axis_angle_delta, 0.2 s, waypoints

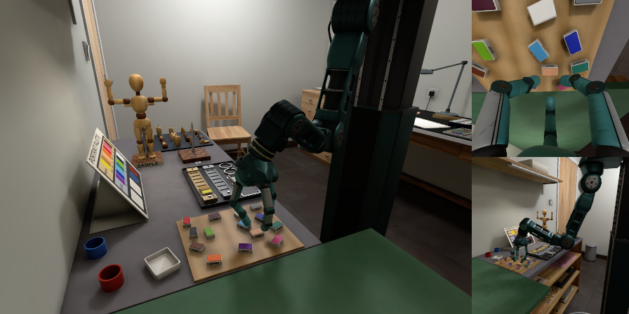R 483 109 857, 6 22 -97, -73 67 11, 38, tips 0 -28 152, 23 13 153, -24 14 152. Base. Camera 795 501 1215, -50 -78 -37, -84 54 -1

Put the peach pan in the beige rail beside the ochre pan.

position: 0.2 0.0 -1.9; rotation: -0.04 0.12 0.99 0.5; gripper: 3.2; thumb: 0.0 0.4 0.0; index: -0.3 -0.2 0.0; middle: 0.5 -0.3 0.0
base: 0.0 0.0 0.0
